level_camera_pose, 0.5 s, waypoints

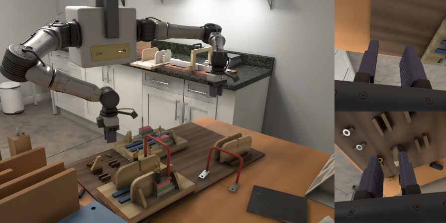R -217 546 1104, 1 100 -1, 43 -1 -90, 25. L 254 450 1432, 0 100 0, -75 0 -66, 33. Base. Camera 698, 1 36 93, 100 -3 0
R446637526501600499543499410025 L564612608500600500425500434033 B500500500

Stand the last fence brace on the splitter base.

R432648517500600499565499424025
